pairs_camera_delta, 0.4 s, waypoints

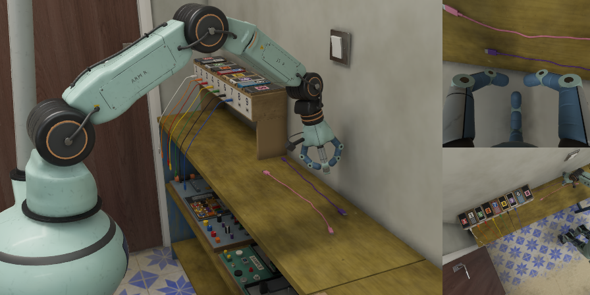R 294 60 1405, 30 88 36, 6 -40 91, 27, tips 0 -22 133, 18 11 133, -19 11 133. Base. Camera 1460, -5 -93 -37

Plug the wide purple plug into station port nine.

position x=+16 y=+33 z=-10 rotation rx=-18.7 ry=-16.0 rz=-4.6 grip=+1 thumb thumb_x=+0 thumb_y=+0 thumb_z=+0 index index_x=+0 index_y=+0 index_z=+0 middle middle_x=+0 middle_y=+0 middle_z=+0 | base forward=+0 left=+0 turn_left=+0.0
